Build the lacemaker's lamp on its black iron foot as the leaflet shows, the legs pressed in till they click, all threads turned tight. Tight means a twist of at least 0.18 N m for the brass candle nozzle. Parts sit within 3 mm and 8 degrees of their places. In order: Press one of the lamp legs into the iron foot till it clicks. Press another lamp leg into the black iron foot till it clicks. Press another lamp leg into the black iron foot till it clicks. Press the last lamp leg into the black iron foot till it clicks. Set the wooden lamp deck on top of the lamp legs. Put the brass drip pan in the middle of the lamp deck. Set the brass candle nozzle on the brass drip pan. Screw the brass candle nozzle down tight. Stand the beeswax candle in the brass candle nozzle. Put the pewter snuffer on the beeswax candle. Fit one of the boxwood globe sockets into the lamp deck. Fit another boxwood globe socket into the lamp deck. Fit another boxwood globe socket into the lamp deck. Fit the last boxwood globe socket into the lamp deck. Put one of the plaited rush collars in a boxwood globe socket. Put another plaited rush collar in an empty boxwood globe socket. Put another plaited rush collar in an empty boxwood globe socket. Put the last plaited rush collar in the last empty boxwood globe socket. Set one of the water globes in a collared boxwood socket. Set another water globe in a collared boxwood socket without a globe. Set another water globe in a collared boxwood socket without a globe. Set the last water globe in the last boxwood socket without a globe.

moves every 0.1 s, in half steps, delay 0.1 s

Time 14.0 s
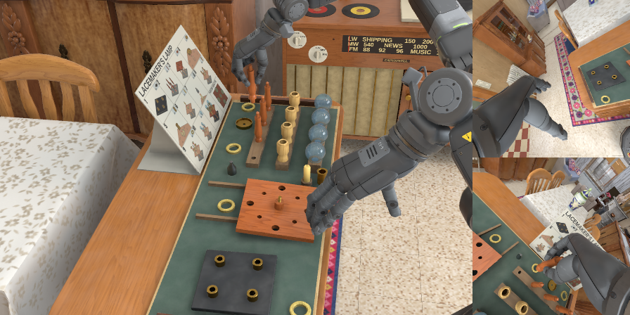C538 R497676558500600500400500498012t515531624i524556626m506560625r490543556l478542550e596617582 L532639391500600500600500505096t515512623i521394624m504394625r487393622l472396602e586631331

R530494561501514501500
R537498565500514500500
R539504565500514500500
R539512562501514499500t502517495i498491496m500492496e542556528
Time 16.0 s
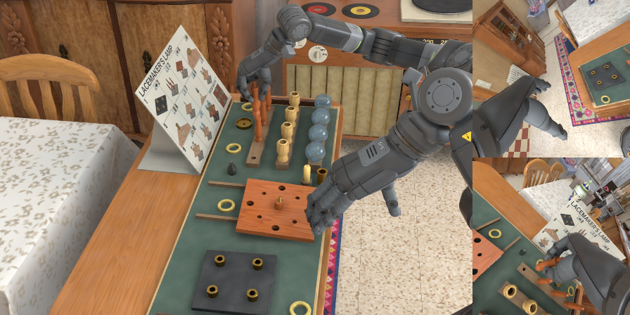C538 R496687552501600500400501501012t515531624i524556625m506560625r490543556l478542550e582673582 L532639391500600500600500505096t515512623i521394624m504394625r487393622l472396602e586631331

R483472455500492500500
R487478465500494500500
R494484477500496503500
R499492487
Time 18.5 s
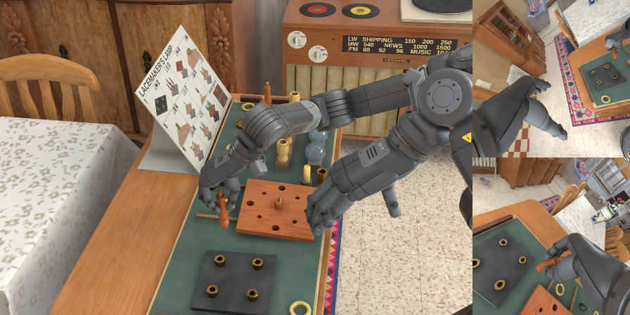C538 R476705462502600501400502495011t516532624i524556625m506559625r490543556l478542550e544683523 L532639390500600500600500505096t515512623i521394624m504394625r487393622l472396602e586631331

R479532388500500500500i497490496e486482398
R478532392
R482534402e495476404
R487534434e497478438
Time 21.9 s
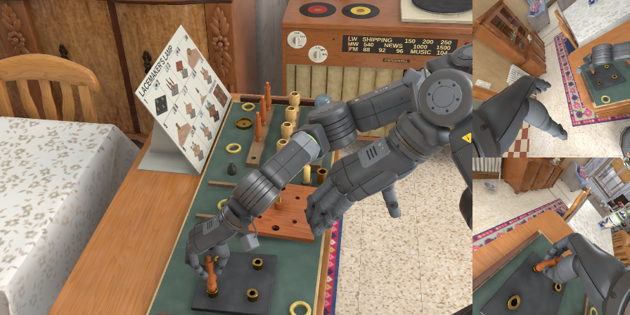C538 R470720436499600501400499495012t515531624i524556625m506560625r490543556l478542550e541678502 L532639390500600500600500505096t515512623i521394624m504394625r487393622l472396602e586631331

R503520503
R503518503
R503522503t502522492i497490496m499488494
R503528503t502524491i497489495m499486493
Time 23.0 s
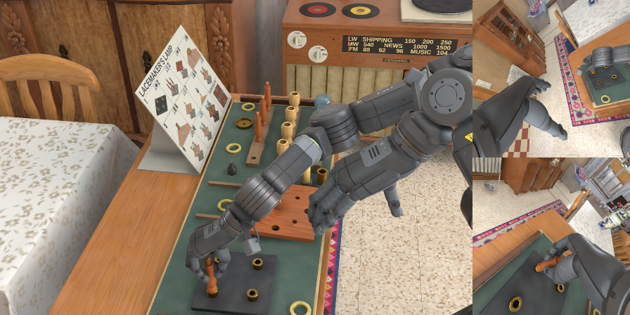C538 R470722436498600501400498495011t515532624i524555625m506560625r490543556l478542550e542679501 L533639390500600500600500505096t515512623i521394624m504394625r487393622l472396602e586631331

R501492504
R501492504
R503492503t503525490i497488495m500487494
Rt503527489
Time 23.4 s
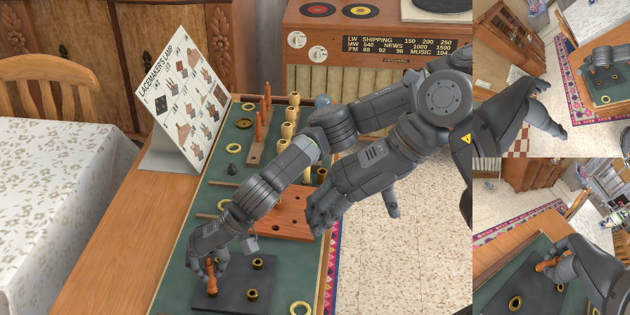C538 R470722436499600501400499495011t515532624i524556625m506560625r490543556l478542550e542679502 L532639390500600500600500505096t515512623i521394624m504394625r487393622l472396602e586631331

Rt503528488i497487494m500486493
hold
Rt501515496i498493498m499492497
Rt499500500i499500500m499500500
Rt500499500i500501500m499501500
Rt500499500i500501500m500502500
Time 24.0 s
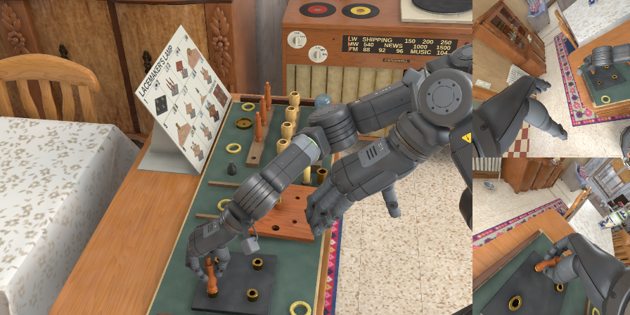C538 R470722436499600501400499495014t515530624i524557625m506561626r490543556l478542550e542679502 L532639390500600500600500505096t515512623i521394624m504394625r487393622l472396602e586631331

Rt500498500i500502500m500502500
Rt500498500i500503500m500503500
Rt500492500i500512500m500508500r500498503l500499503
Rt500493500i500512500r500497504
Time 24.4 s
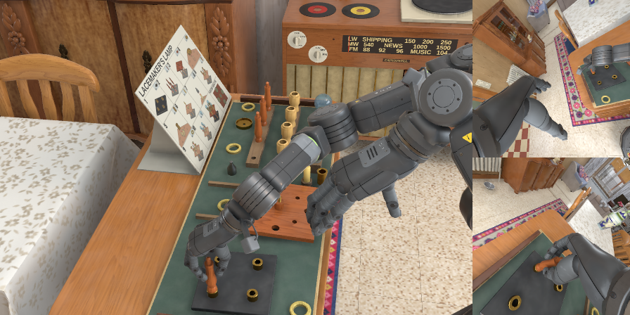C538 R470721436499600501400499495021t515527624i524562625m506565626r490543556l478541551e542679502 L532639390500600500600500505096t515512623i521394624m504394625r487393622l472396602e586631331

Rt500495500r500498507l501498506
Rl501499503
Rr500499503
Rr500500502l500500502
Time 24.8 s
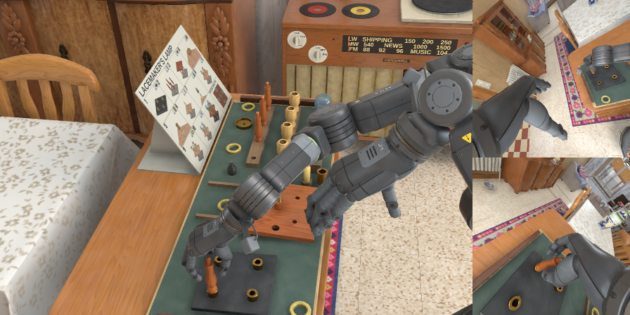C538 R470722436499600501400499495033t515522624i524571625m506570626r490540564l478539557e542679502 L532639390500600500600500505096t515512623i521394624m504394625r487393622l472396602e586631331

Rr500500502
Rr500500502
R503486503r500500502l500500502
R503468503
R503446508
R504434516l501500501
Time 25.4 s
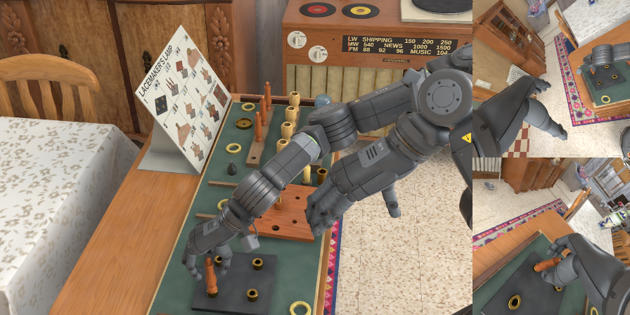C538 R470718436499600501400499495033t515522624i524571625m506570626r490540566l478539559e541677503 L532639390500600500600500505096t515512623i521394624m504394625r487393622l472396602e586631331

R508438542
R517460579e496494581
R525484610
R528492622
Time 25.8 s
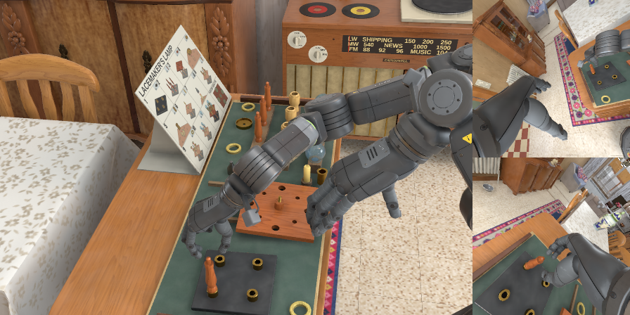C538 R472708446498600501400498495033t515522624i524571625m506570626r490540566l479539560e540675516 L532639390500600500600500505096t515512623i521394624m504394625r487393622l472396602e586631331

R528494622
R527492620
R528494619500500497500e532504606
R527492617e538498603
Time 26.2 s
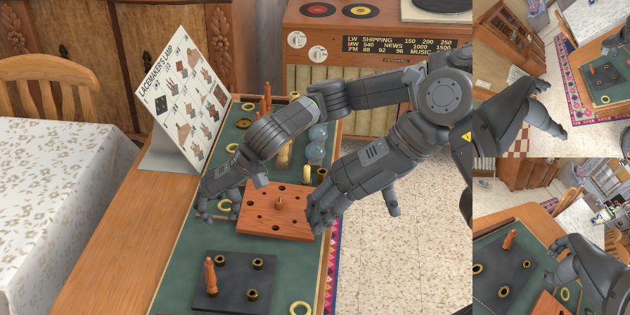C538 R477707470498600501400498495033t515522624i524571625m506570626r490540566l479539560e545678538 L532639391500600500600500505096t515512623i521394624m504394625r487393622l472396602e586631331

R527494620e545496602
R527492620
R528492622
R527492620
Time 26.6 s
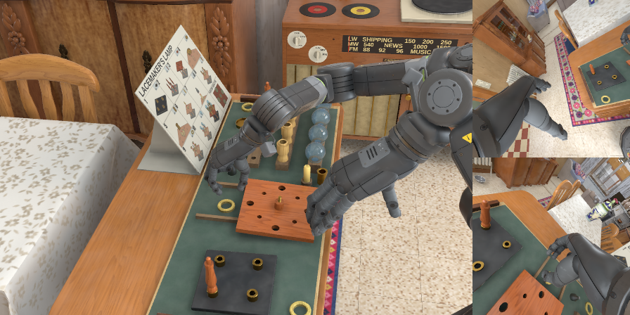C538 R482706493499600501400499495033t515522624i524571625m506570626r490540566l479539560e555677557 L532639390500600500600500505096t515512623i521394624m504394625r487393622l472396602e586631331

R527494617
R527494617
R527492617
R527492617499500499500e575472569
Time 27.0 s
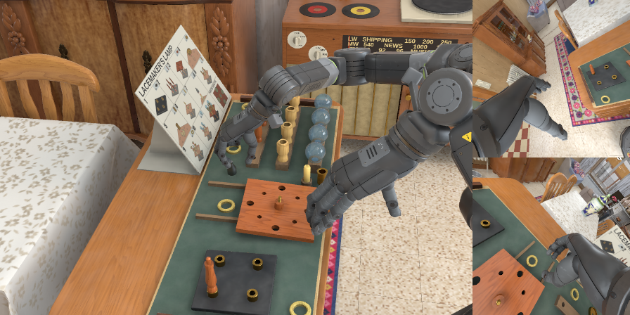C538 R487705516499600501400499495033t515522624i524571625m506570626r490540566l479539560e568675572 L532639391500600500600500505096t515512623i521394624m504394625r487393622l472396602e586631331

R528492619e575466564
R527492617
R527492617
R527492617
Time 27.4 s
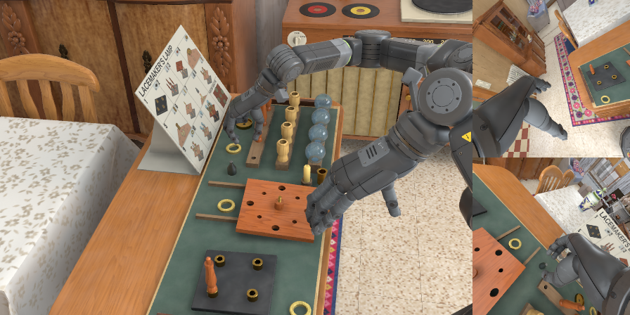C538 R492704539500600500400500495033t515522624i524571625m506570626r490540566l479539560e583669584 L532639391500600500600500505096t515512623i521394624m504394625r487393622l472396602e586631331

R527492617
R527492617
R525494613
R522500605
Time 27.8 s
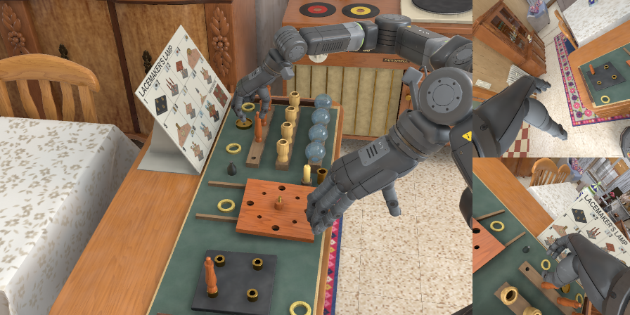C538 R497703562500600500400500495033t515522624i524571625m506570626r490540566l479539560e596662590 L532638391500600500600500505096t515512623i521394624m504394625r487393622l472396602e586631331

R520512579
R511526545
R504528516
hold
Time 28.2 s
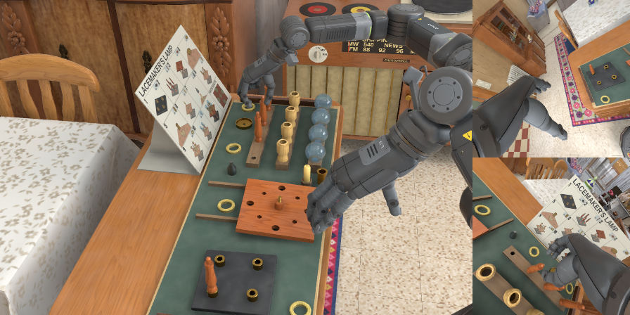C538 R500707576500600500400500495033t515522624i524571625m506570626r490540566l479539560e601660591 L532638391500600500600500505096t515512623i521394624m504394625r487393622l472396602e586631331

hold
hold
R501498499
R501500499
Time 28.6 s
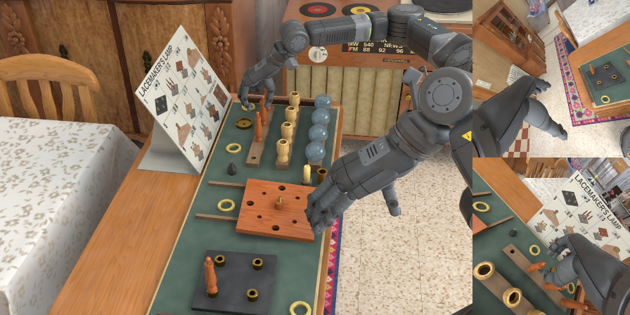C538 R500708576500600500400500495033t515522624i524571625m506570626r490540566l479539560e601660591 L532638391500600500600500505096t515512623i521394624m504394625r487393622l472396602e586631331

R501514499
R501530499
R500546497
R500554497
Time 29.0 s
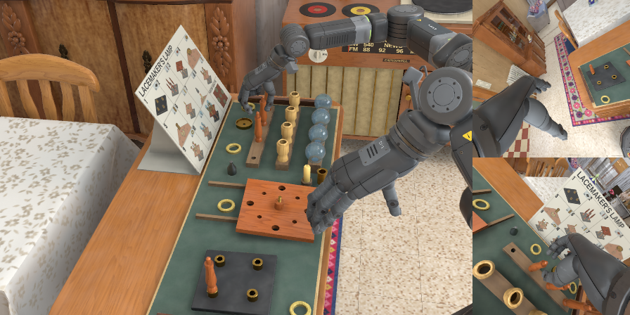C538 R500713576500600500400500495033t515522624i524571625m506570626r490540566l479539560e601661591 L532638391500600500600500505096t515512623i521394624m504394625r487393622l472396602e586631331

R500552497
R501548499
R501538499
R500532500
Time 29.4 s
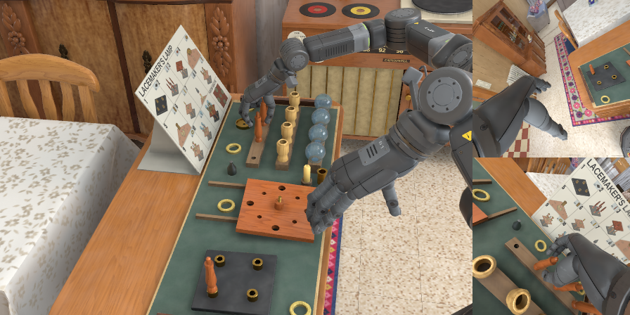C538 R500723576500600500400500495033t515522624i524571625m506570626r490540566l479539560e600663591 L532638391500600500600500505096t515512623i521394624m504394625r487393622l472396602e586631331

R500518500
hold
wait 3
R500496497
R500496494
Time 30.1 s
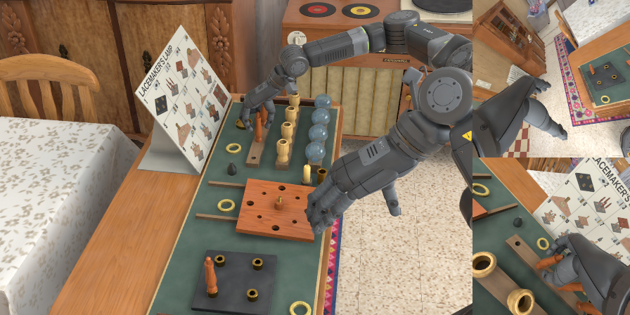C538 R500726576500600500400500495033t515522624i524571625m506570626r490540566l479539560e600664591 L532638391500600500600500505096t515512623i521394624m504394625r487393622l472396602e586631331

hold
hold
hold
R500498497t500505500i499495500m500494500
R497498497
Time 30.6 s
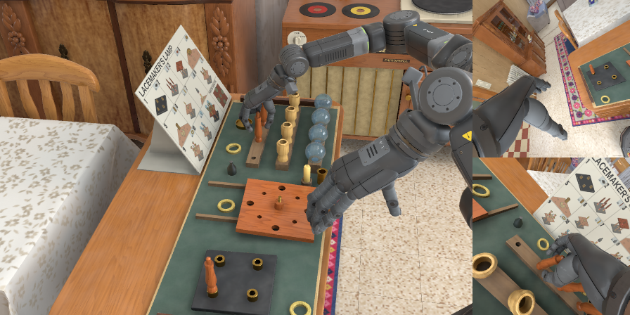C538 R500726575500600500400500495032t515523624i524570625m506569626r490540566l479539560e600664591 L532638391500600500600500505096t515512623i521394624m504394625r487393622l472396602e586631331

Rt500505500i500495500
Rt500504500i500495500m500494500
R501496499t500504500i500495500m500494500
Rt500504500i500495500m500494500
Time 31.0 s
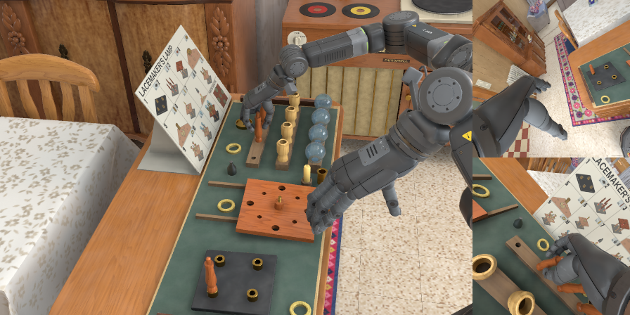C538 R499726575500600500400500495019t515529624i524563626m506561626r490540566l479539560e599665591 L532638391500600500600500505096t515512623i521394624m504394625r487393622l472396602e586631331

Rt500502500i500494500
Rt500499500i500495500m500500499
Ri500494500
Rt501507498i500498499m500496498
